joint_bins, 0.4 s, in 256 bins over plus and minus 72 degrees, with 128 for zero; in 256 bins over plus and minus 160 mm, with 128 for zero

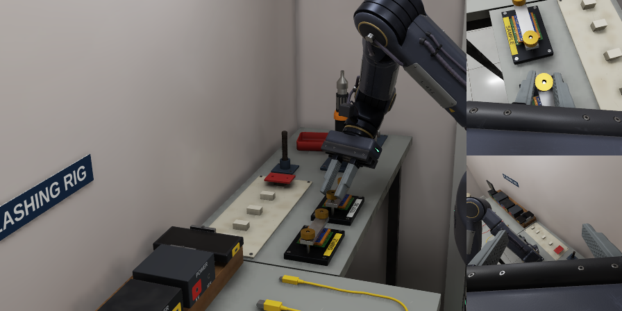R joints 40 -28 33 77 49 83 130, 326 -115 583, 59 70 -41, 77 -64 1, 110. L joints -4 42 30 119 -77 86 -27, 405 190 61, 23 64 -73, 94 -34 0, 25. Torso joints 424. Camera 69 1428 619, 38 -86 -35, -92 -39 -5

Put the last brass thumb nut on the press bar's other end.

128 128 128 128 128 128 128 255 128 129 128 128 128 128 129 39 128
